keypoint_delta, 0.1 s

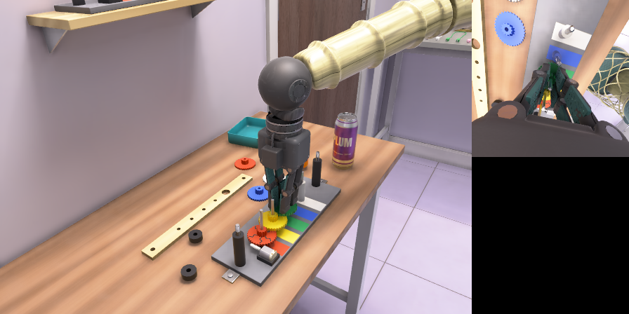R 68 425 566, 0 100 0, 79 0 -61, 13. Camera 488, -3 50 87, 100 6 0

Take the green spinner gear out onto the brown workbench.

R500482500510501493490500508
